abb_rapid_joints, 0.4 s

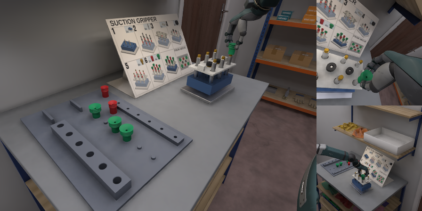R joints 28 3 108 32 2, 522 -223 196, 0 2 -100, 88 -48 -1, 27, tips 15 25 124, 24 66 125, 6 67 125. Torso joints 480. Base. Camera 224 507 365, 57 -62 -54, -71 -70 5
MoveAbsJ [27.6,3.4,108.1,32.1,1.7], vmax, fine, tool0;
g_MoveTo 26.7;
Set_thumb [14.9,24.9,124.3];
Set_index [23.8,65.9,125.3];
Set_middle [5.6,67.3,124.8];
Set_torso [480.0];
Set_base [0.0,0.0,0.0];

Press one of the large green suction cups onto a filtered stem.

MoveAbsJ [27.6,4.3,110.0,29.2,1.6], vmax, fine, tool0;
g_MoveTo 11.7;
Set_thumb [17.3,50.8,115.9];
Set_index [21.9,52.8,121.4];
Set_middle [5.4,55.0,120.1];
